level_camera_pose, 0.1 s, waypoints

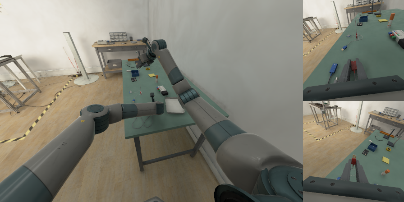R -97 284 780, -54 63 56, 72 -2 70, 17. L -65 563 639, -41 55 73, 87 0 49, 19. Camera 583, 0 63 78, 100 0 0
R476571445446563556572498570017 L484641410459555573587500549019

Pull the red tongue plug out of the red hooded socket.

R476571445447563557572498569000 L484641410459555573587500549000
